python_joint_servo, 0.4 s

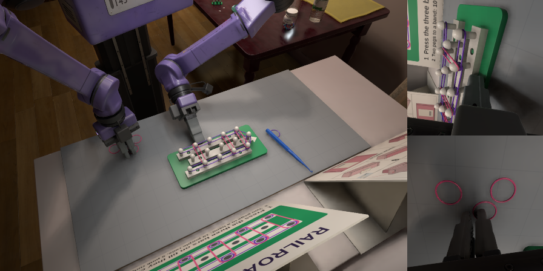R joints 126 28 12 140 -122 -37 126, 312 -223 22, 14 0 -99, -1 100 0, 9. L joints 80 5 52 112 -140 -101 64, 413 -54 32, 81 -20 -55, -54 14 -83, 0. Torso joints 821. Base. Camera 760 -313 612, -48 38 -79, 64 77 -1
right.servo_j([2.204, 0.485, 0.205, 2.438, -2.133, -0.649, 2.198])
right.gripper.move(0.009)
left.servo_j([1.402, 0.087, 0.908, 1.953, -2.443, -1.756, 1.113])
left.gripper.move(0.000)
torso.move(0.821)
base.move(0.000, 0.000, 0.000)

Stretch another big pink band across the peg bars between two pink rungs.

right.servo_j([2.202, 0.484, 0.202, 2.430, -2.130, -0.638, 2.187])
right.gripper.move(0.000)
left.servo_j([1.402, 0.083, 0.904, 1.940, -2.437, -1.723, 1.098])
torso.move(0.820)
